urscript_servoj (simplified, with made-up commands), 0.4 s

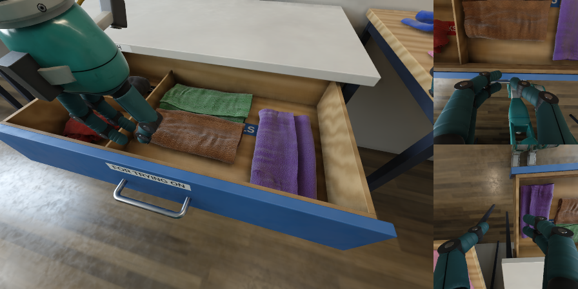R joints 84 66 -79 113 91 -80 -27, 409 -208 932, -1 0 -100, -2 100 0, 58, tips 0 -38 146, 12 37 147, -12 37 147. L joints 91 65 -105 139 -117 64 9, 302 183 861, 14 0 -99, 0 -100 0, 14, tips 0 16 145, 12 -15 146, -12 -15 146. Torso joints 489. Base. Head 17 52. Camera 180 22 1040, 59 18 -78, 30 -96 0
right: servoj([1.4648, 1.1593, -1.3762, 1.9726, 1.5945, -1.3898, -0.4693])
right: rq_move(137)
right: set_thumb([0.000, -0.038, 0.146])
right: set_index([0.012, 0.037, 0.147])
right: set_middle([-0.012, 0.037, 0.147])
left: servoj([1.5902, 1.1269, -1.8393, 2.4212, -2.0458, 1.1202, 0.1651])
left: rq_move(228)
left: set_thumb([0.000, 0.016, 0.145])
left: set_index([0.012, -0.015, 0.146])
left: set_middle([-0.012, -0.015, 0.146])
set_torso([0.489])
set_base([0.000, 0.000, 0.0000])
set_head([0.3006, 0.9006])

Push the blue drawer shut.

right: set_index([0.012, 0.038, 0.147])
right: set_middle([-0.012, 0.038, 0.147])
left: servoj([1.5319, 1.1012, -1.8532, 2.4843, -2.1379, 1.1630, 0.2588])
left: rq_move(227)
left: set_index([0.012, -0.015, 0.147])
left: set_middle([-0.012, -0.015, 0.147])
